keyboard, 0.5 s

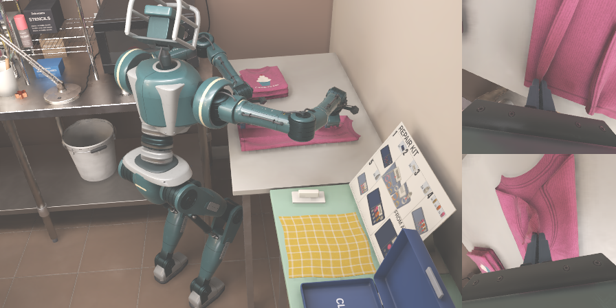R 338 1117 1636, -2 89 46, 5 46 -89, 2. L -8 1141 1693, -3 94 35, 5 35 -94, 4. Base. Camera 1973, -3 61 79, 100 5 0

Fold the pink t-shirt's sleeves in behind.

R> d1 f21 s10 i2 j1 z3 L> f8 s3 i2 x4
